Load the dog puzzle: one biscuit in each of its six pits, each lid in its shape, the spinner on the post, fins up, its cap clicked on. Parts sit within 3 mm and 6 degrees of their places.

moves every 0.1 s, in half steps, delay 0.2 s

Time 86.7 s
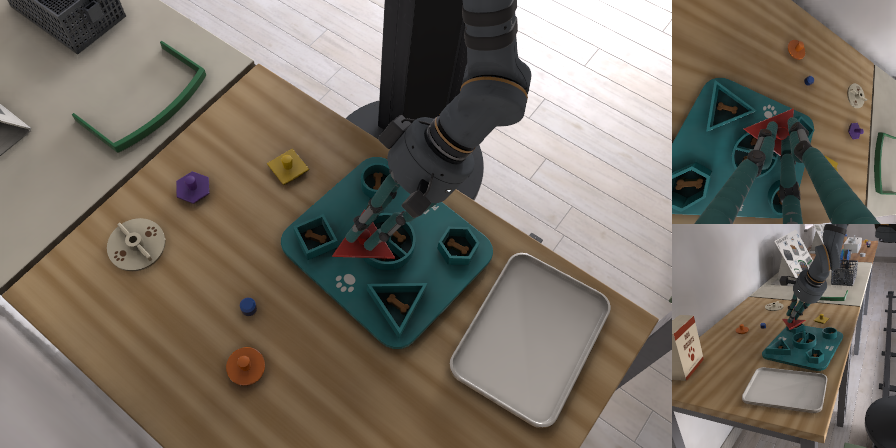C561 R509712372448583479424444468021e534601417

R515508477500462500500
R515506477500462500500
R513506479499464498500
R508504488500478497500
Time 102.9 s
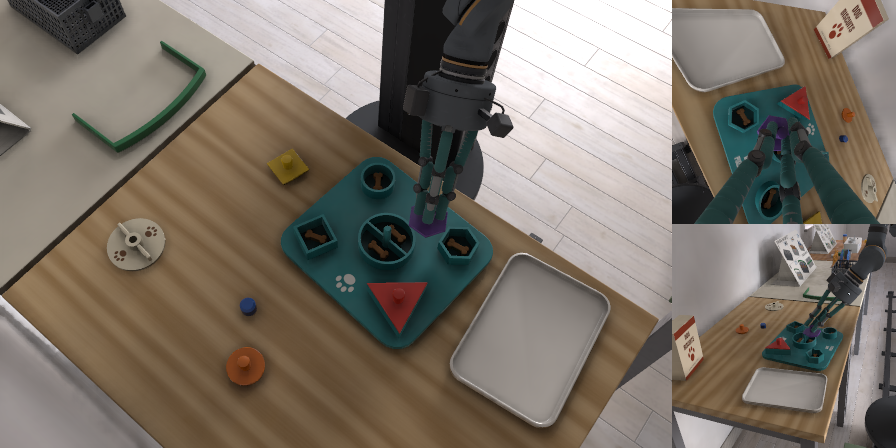C561 R534712381482576438479435427021e533602448

hold
R500500500
hold
hold
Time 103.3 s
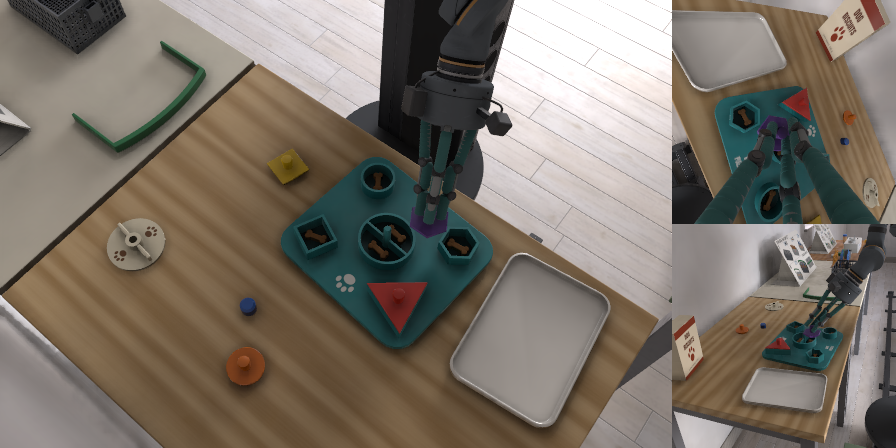C561 R534712381483576437479435427021e532602448

hold
R512506495500484500500
R522510492500468500500
R528514493500462500500e479506497
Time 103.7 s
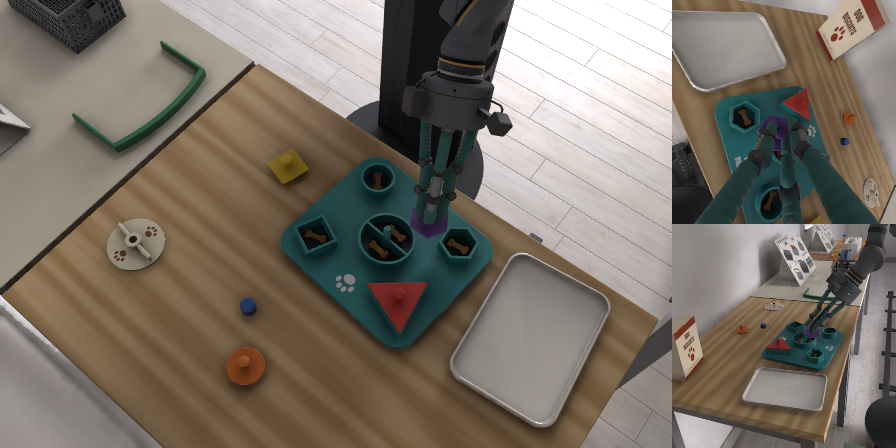C561 R534712381483576437479435427021e532602448

R529514494502462499500e478510492
R529516494502462499500e475514495
R528514493500462497500e471516493
R526514494500462497500
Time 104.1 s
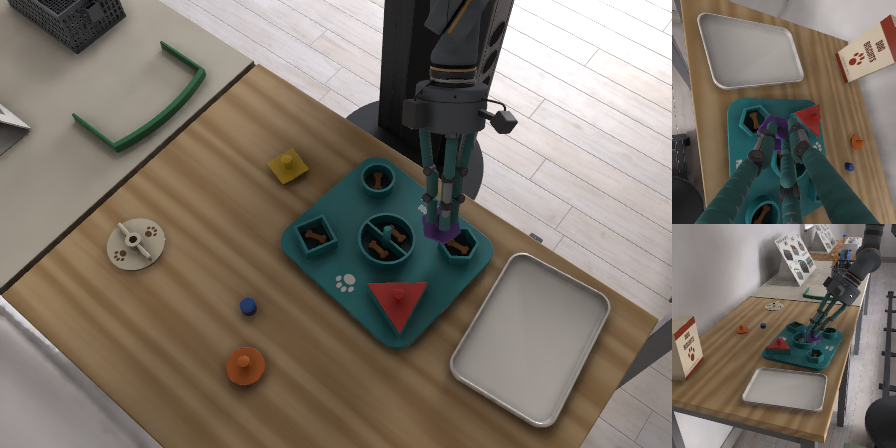C561 R539714379499576435499435424021e529604447

R526512494499464498500
R520510496500472500500
R515506496502478499500
R509504498
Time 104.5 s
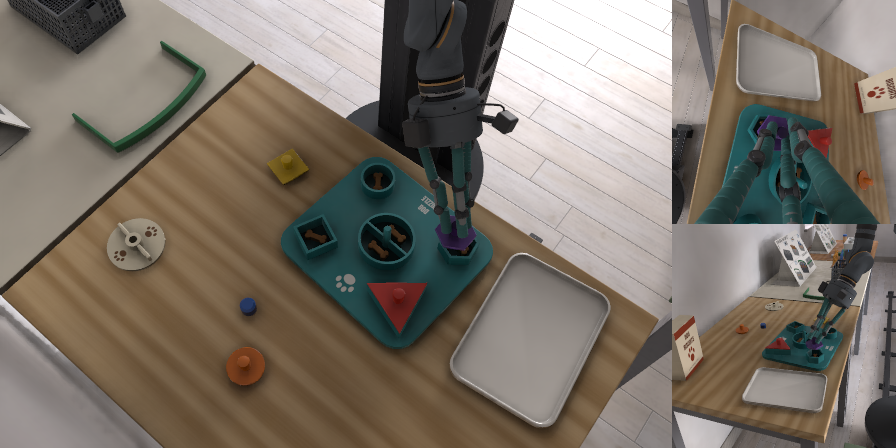C561 R545718378517576437519435427021e523607446

hold
hold
hold
hold
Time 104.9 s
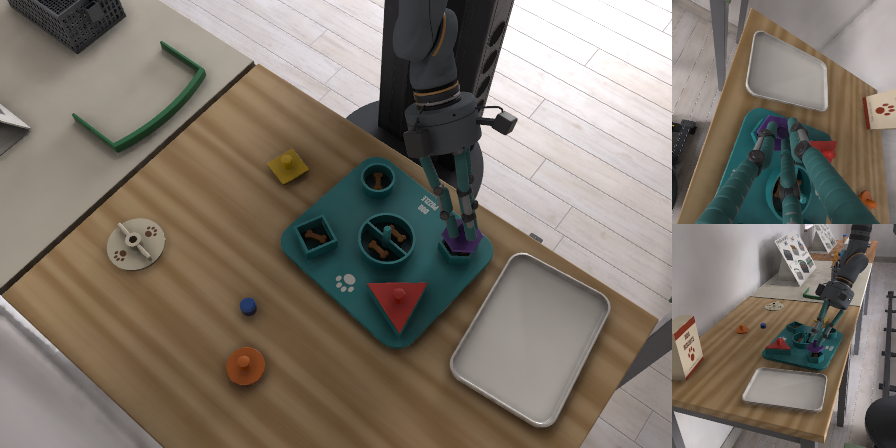C561 R547719377523576439526435428021e521608444

hold
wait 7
R498510501498496501500
R498520501498494501500
R498522501
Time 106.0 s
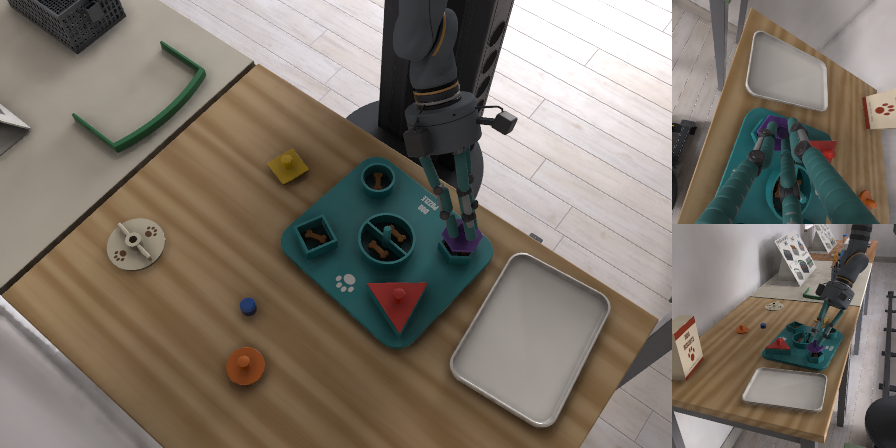C561 R547719377523576439526435429021e521609443

R498518501
R500516500
R500514500
hold
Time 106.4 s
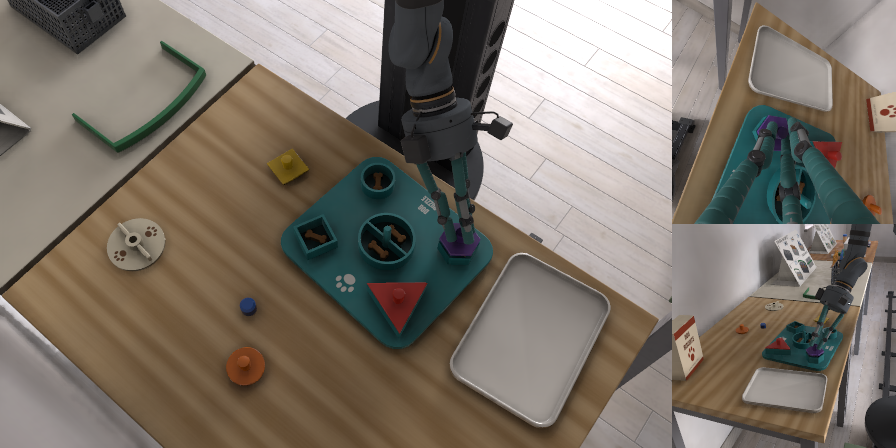C561 R547723378524576440528435429021e521612442

R500502500500500500514
hold
hold
hold
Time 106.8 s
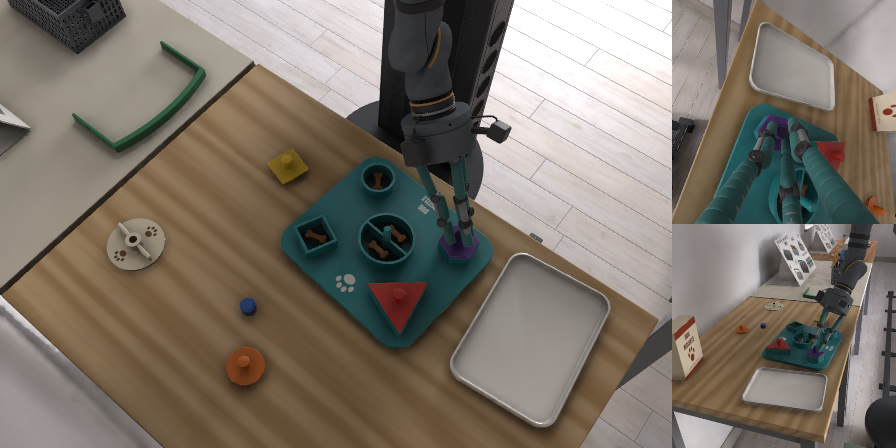C561 R547725378524576439528435430021e521613442

hold
hold
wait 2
R497474505
R493450511500498500500
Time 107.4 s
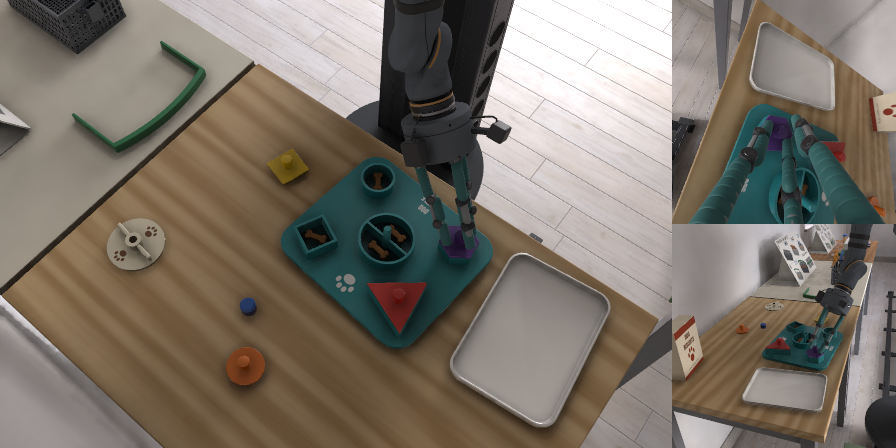C561 R547725378524576440528435429035e521614442

R491454515500488500500
R490472513500476500500
R489486509500466500500
R491492508502462499500
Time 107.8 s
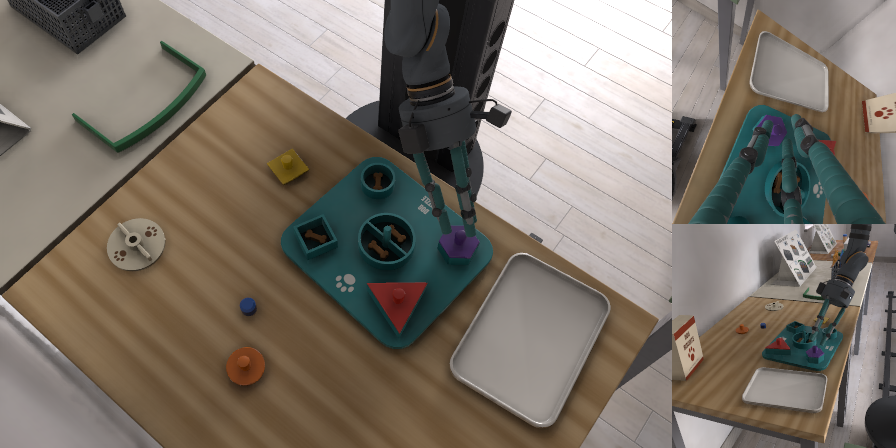C561 R546717380526576440530435431035e519607444

R490496510502462499500
R489498512500462500500
R489498512500462500500
R489496512502464499500
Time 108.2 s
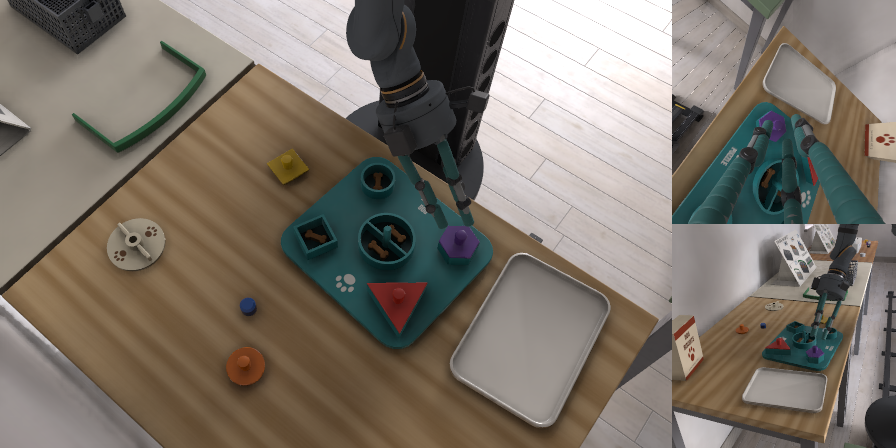C561 R543715382541576449547435441035e509603439

R489496512502464499500
R489498512502462499500
R489498512500462500500
R489498512500464500500
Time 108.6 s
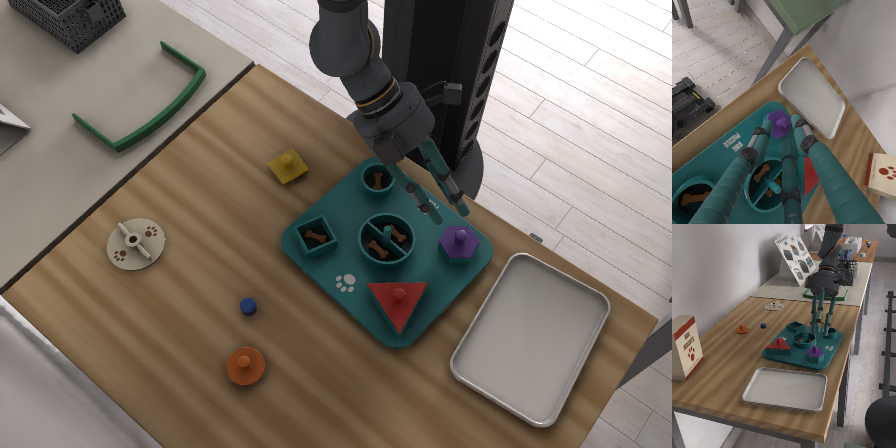C561 R541714385554576464563435458035e499602430

R489498515500464500500e475510476
R487498513500462500500e478510477
R486498514500462500500e481512477
R486498514500464500500e485510479
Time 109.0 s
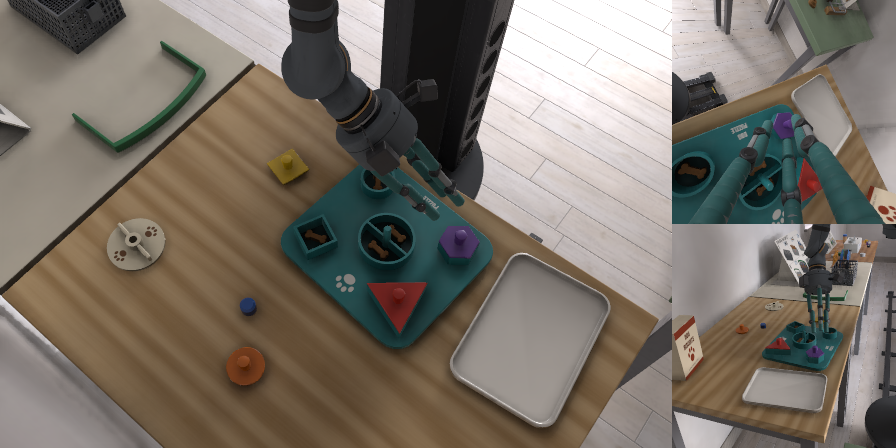C561 R538713387562576478571435475035e494603426

R484498516500464500500
R484498516500464500500
R483500514500464500500
R482500515500466500500
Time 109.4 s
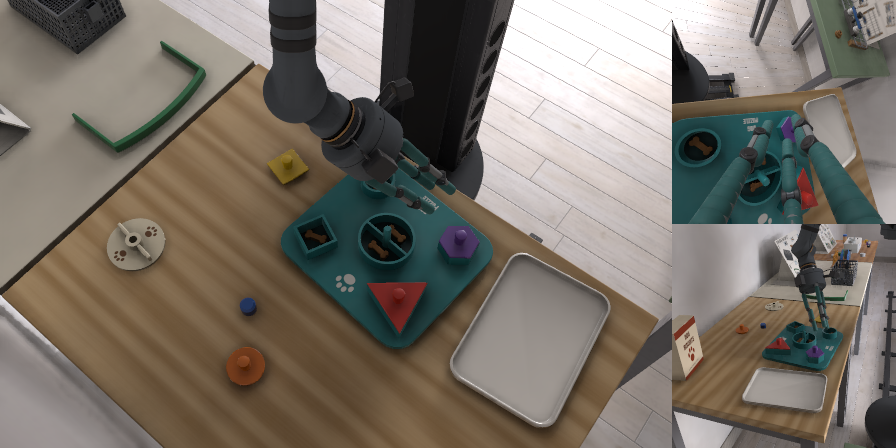C561 R535713390566575496575434496035e491605421

R483500514501484502500
R486500511500506500500
R488498510500522500500
R486498509500532500500
